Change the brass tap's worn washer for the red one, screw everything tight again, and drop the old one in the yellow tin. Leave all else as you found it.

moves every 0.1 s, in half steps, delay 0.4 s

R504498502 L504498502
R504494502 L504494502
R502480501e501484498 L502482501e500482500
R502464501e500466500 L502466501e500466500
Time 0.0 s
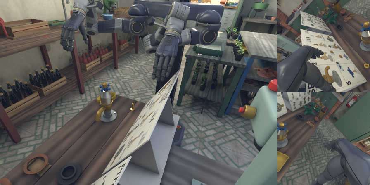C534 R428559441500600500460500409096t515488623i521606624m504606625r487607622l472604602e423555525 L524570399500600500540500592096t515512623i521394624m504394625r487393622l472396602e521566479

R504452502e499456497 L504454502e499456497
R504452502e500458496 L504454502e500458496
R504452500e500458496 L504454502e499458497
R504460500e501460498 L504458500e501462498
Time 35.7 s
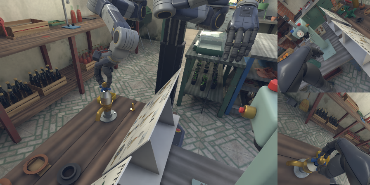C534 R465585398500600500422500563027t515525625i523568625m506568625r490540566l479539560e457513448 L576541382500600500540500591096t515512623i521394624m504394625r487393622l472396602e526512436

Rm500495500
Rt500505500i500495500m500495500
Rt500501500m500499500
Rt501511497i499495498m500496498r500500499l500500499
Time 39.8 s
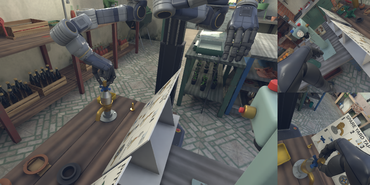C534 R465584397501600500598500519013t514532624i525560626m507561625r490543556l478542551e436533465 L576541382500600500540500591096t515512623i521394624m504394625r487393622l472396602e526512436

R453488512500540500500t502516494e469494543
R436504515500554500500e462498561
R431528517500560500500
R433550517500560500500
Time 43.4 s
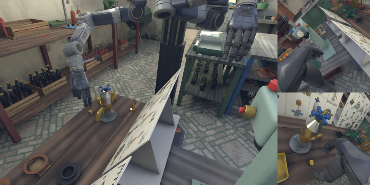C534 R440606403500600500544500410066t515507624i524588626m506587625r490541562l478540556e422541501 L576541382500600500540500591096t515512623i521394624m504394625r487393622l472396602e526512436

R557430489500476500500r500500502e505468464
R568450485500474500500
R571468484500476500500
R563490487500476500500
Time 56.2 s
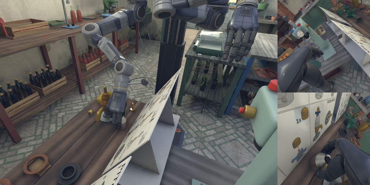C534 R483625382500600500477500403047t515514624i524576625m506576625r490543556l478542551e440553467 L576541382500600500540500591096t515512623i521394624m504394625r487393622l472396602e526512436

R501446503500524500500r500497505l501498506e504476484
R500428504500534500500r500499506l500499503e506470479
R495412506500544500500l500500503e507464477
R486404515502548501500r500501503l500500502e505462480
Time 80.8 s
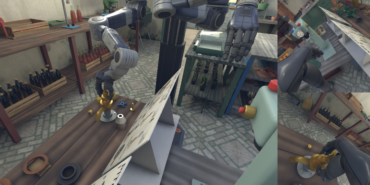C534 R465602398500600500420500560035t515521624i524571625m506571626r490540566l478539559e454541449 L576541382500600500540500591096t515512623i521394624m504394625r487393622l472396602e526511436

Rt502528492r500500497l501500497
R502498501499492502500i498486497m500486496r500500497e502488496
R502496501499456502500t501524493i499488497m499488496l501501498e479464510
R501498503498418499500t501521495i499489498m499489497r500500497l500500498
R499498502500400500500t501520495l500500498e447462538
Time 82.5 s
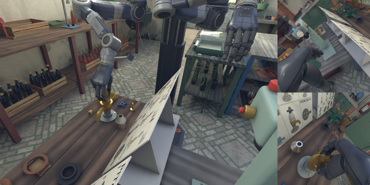C534 R465602398499600500477500403032t516523624i523570625m505570625r490542557l478542551e427523480 L576541382500600500540500591096t515512623i521394624m504394625r487393622l472396602e526512436

R501496498500450500500t500519495i499489498m501489497e492548516
R501496498500450500500t500522494i498488497m500488496e488584519
R501494498498444499500t501527491i498486496m500486495e495608518
R501496498498430499500e512618499
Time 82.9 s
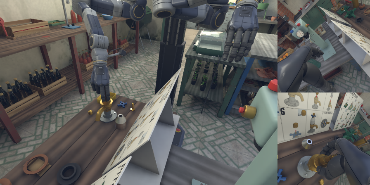C534 R465602398500600500526500403032t515523624i524570625m505570625r490543556l478542551e425519486 L576541382500600500540500591096t515512623i521394624m504394625r487393622l472396602e525511436

R500496500500420500500t501528491m500487495e525590468
R502496501500410500500t500528491
R502496501500400500500
R502496501500396500500e548490401
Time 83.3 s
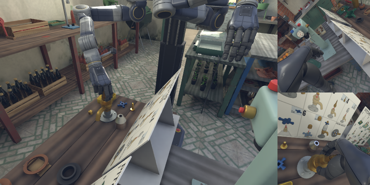C534 R465602398500600500565500424032t516523624i524569625m506570625r490543556l478542551e424540489 L576541382500600500540500591096t515512623i521394624m504394625r487393622l472396602e526511436

R502496501500398500500
R503494499499430502500
hold
R502496501502494501500
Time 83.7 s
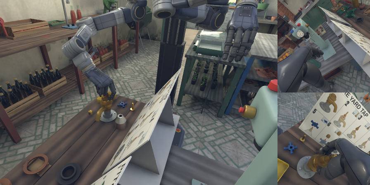C534 R465602398500600500597500476032t515523624i524570625m506570625r490543556l478542551e430546479 L576541382500600500540500591096t515512623i521394624m504394625r487393622l472396602e525511436

hold
hold
R503496499499498502500t501523494i498488497m499488496
R502496501499496502500t500510498i499495499m500495498
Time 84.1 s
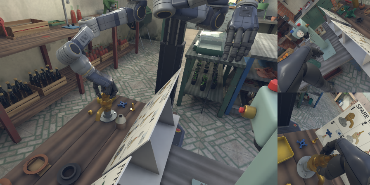C534 R465602398501600499599500517032t515523624i524570625m506570625r490543556l478542551e437544465 L576541382500600500541500591096t515512623i521394624m504394625r487393622l472396602e525511436

R502496501499502502500t500499500i500501500m500501500
R503496499500518500500t500498500i500502500m500502500
R502496501500552500500t500497500i500503500m500503500e468506545
R501498503502586501500t500497500i500504500m500504500
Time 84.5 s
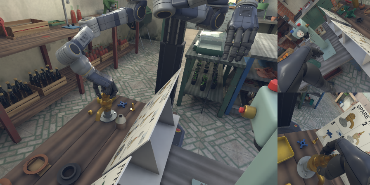C534 R465602398500600500598500518032t515523624i524570625m506570625r490543556l478542551e438544465 L576541382500600500540500591096t515512623i521394624m504394625r487393622l472396602e525511436

R502500505502600501500t500496500i500505500m500505500r500498504l500498502e452512595
R502500505500602500500t500497500m500503500r500499503l501497503
R503498504498594499500i499502500r500498507l501498505e469486570
R504498502498584499500i499500500
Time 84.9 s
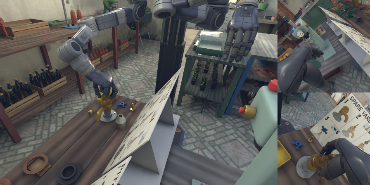C534 R465602397499600500600500491038t515520624i524573626m506573626r490543556l478542551e435544469 L576541382500600500540500591096t515512623i521394624m504394625r487393622l472396602e526511436

R502500501500576500500r500500504
R504500502500570500500r500500502l500500502
R504498502500566500500r500500502e496472500
R504500502500566500500l500500502
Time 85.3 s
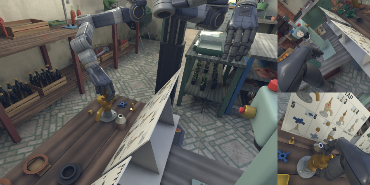C534 R464602398500600500568500427045t515517624i524577626m506577626r490541561l479539555e426544488 L576541382500600500540500591096t515512623i521394624m504394625r487393622l472396602e526511436

R504500502500568500500r500500502l500500502
R504498502500570500500r500499501
R503498499500578500500
R501500498500590500500e525526443
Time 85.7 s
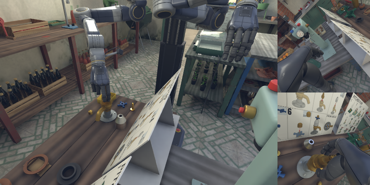C534 R465602398500600500522500402045t515517624i524577626m506577626r490541564l479539558e423537492 L576541382500600500540500591096t515512623i521394624m504394625r487393622l472396602e525512436

R502500501500600500500
R502500501501604503500e549526413
R502500501502604501500
R502500501502604501500e565524416
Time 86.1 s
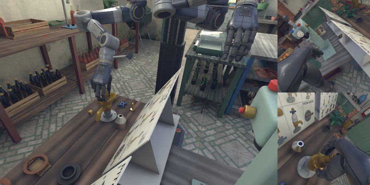C534 R465602398501600500458500409045t515517624i523577626m506577626r490540566l478539559e426541483 L576541382500600500540500591096t515512623i521394624m504394625r487393622l472396602e525511436

R503500504504604502500
R503502504504604500500e566496428
R502502505503604499500e559464431
R501498503502604501500e556446439
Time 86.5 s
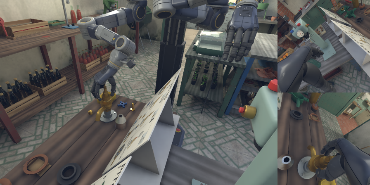C534 R465602397500600499406500466045t515517624i523577626m506577626r490540566l478539559e438547466 L576541382500600500540500591096t515512623i521394624m504394625r487393622l472396602e525512436

R503498504502588501500e549456451
R502496501500546500500
R501496503500512500500
hold
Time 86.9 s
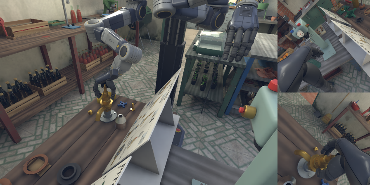C534 R465602398500600500406500533045t515517624i523577626m506577626r490540566l478539559e448545455 L576541382500600500540500591096t515512623i521394624m504394625r487393622l472396602e525511436

R501500503
Rt500507500i500493500m500493500
Rt500502500i500497500m500497500
Rt501510498i500495499m500495498r500500499l501500499
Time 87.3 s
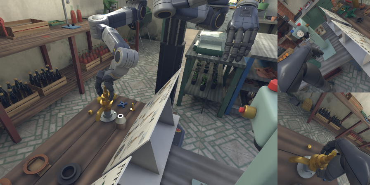C534 R465602398500600500420500561045t515517624i523577626m506577626r490540566l478539559e454539449 L576541382500600500540500591096t515512623i521394624m504394625r487393622l472396602e525511436

Rt500504500i500495500m500495500r500500501l501500500
Rt500499500
Rt500505500i500497500m500498500r500501500
Rt501517496i499493498m500494497r500500497l500500498
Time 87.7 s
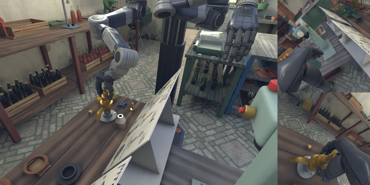C534 R465602397500600500420500560035t515522624i524572625m506572625r490540565l479539559e454539449 L576541382500600500540500591096t515512623i521394624m504394625r487393622l472396602e525511436

Rt503528492i498489496m500490495
R502498501500484500500t503527491i498488496m500489495r500500497l501500497
R501498503498444499500t503528491i498485496m499487495r500500497l501500497e471480517
R499496502498410499500t502526492m499486496r500500497
R499496502500398500500r500500497l500500498e445466542
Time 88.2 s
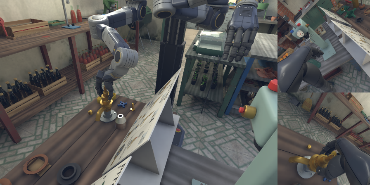C534 R465602398500600500420500560032t515523624i524571625m506570625r490540564l479539558e454539449 L576541382500600500540500591096t515512623i521394624m504394625r487393622l472396602e525511436

R499498502500396500500t502527492r500500497l500500498
R499498502500396500500e442464558
R499496502498398499500t501528491r500501497l500501498
R502496501498398499500e444472575
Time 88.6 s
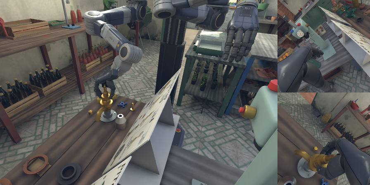C534 R465602397500600500401500516031t516524624i523571625m505570625r491540561l480539555e448536453 L576541382500600500540500591096t515512623i521394624m504394625r487393622l472396602e526511436

R502498501500396500500e449470579
R502498501498396499500
R502496501498406499500r499501499l500501499e468472567
R502496501498424499500e486464540
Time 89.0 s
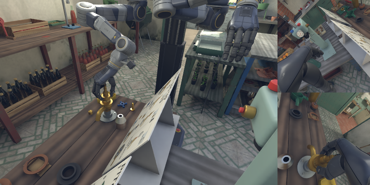C534 R465602398500600500419500441031t516523624i523570625m505569625r491540558l479540553e435528465 L576541382500600500540500591096t515512623i521394624m504394625r487393622l472396602e526512436

R502498501498440499500e496460521
R502496501499446497500
R502496501501448498500t500527491r500502499l500501500
R500496500500450500500
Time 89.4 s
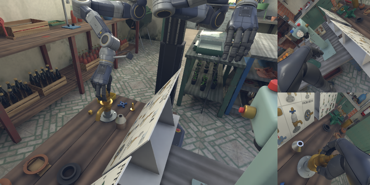C534 R465602398499600501480500402031t516524624i523571625m505570625r490541557l479541552e426522481 L576541382500600500540500591096t515512623i521394624m504394625r487393622l472396602e525511436

R500496500497452501500e486566520
R503496499497452501500e485596526
R501496498500446500500e495610518
R501494498500432500500e511616496
